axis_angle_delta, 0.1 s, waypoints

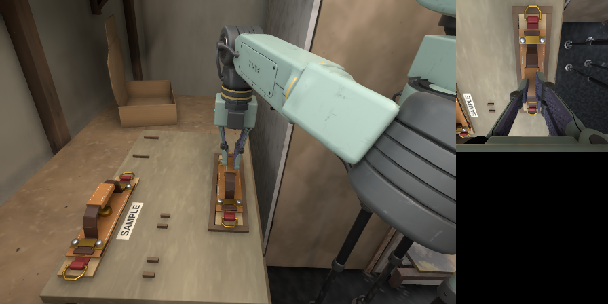R 566 -138 109, 1 0 -100, -98 19 -1, 13. Base. Camera 684 340 436, -19 -82 -53, -98 19 6

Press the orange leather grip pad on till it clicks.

position: 0.0 0.0 -1.7; rotation: 0.65 0.71 -0.26 0.3
base: 0.0 0.0 0.0
